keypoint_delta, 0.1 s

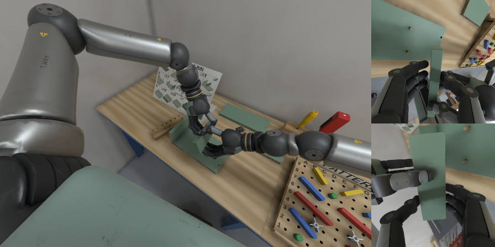R 70 451 285, -79 50 35, 35 84 -42, 45, tips 0 -33 144, 23 30 146, 0 30 147, -23 30 146. L 82 457 338, 33 85 -40, 81 -47 -34, 21, tips 0 21 145, 23 -18 147, 0 -18 147, -23 -18 147. Base. Camera 636, 0 77 64, 100 0 0

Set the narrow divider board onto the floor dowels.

R500500500504512494494487506t500538484i500477493m500477493r500477493 L501502499493505502506497497t500496500i500505500m500505500r500505500 B500500500
